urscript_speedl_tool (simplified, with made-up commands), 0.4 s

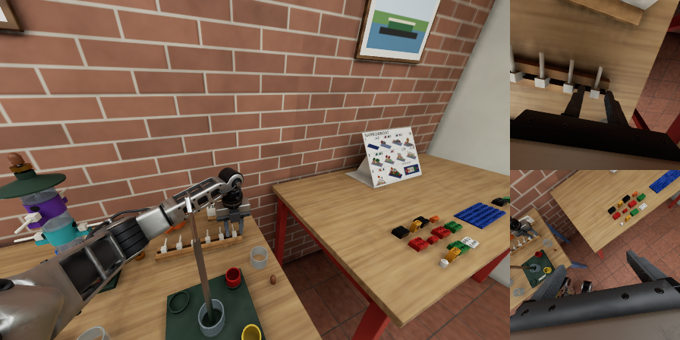R 363 64 77, 3 82 57, 100 0 -6, 110. L -74 456 453, 0 100 -1, 96 0 28, 36. Base. Camera 499, 0 43 90, 100 0 0

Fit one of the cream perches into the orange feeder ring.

right: speedl(in_tool([0.000, 0.000, 0.000, 0.00, 0.00, 0.00]), a=5)
right: rq_move(0)
left: speedl(in_tool([-0.001, 0.000, 0.011, 0.00, 0.00, 0.00]), a=5)
left: rq_move(236)
set_base([0.000, 0.000, 0.000])
